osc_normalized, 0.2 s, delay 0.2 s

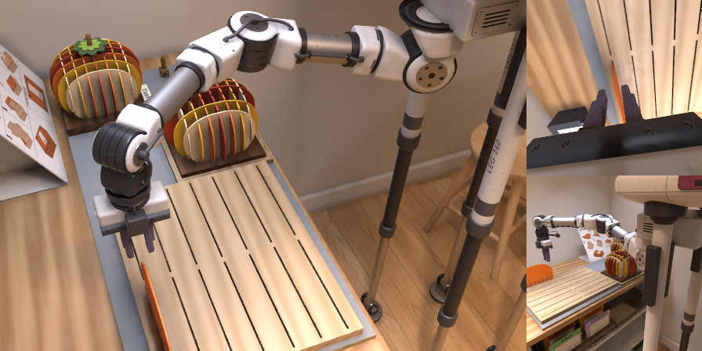R 869 166 172, 0 0 -100, -100 -1 0, 24. Base. Camera 926 901 1016, -26 -68 -69, -94 35 1

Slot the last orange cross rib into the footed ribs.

[0.006, -0.002, -0.116, 0.000, 0.000, 0.000, 0.56, 0.000, 0.000, 0.000]
